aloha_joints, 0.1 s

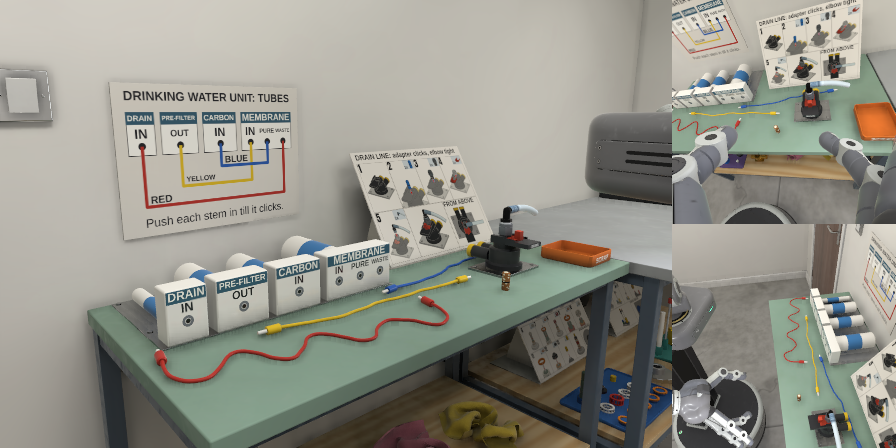R joints 63 28 -6 128 46 82 -70, 413 -252 303, 73 47 -51, 37 -88 -28, 94, tips 0 -66 176, 30 124 158, 0 51 178, -30 124 158. Torso joints 876. Camera -271 606 356, 92 -34 -21, -35 -94 -1
[1.092, 0.487, -0.111, 2.241, 0.795, 1.428, -1.219, 0.61, 0.000, -0.066, 0.176, 0.030, 0.124, 0.158, 0.000, 0.051, 0.178, -0.030, 0.124, 0.158, 0.876]

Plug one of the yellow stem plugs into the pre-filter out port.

[1.076, 0.486, -0.112, 2.246, 0.782, 1.406, -1.209, 0.49, 0.000, -0.056, 0.176, 0.030, 0.125, 0.157, 0.000, 0.039, 0.167, -0.030, 0.125, 0.157, 0.876]
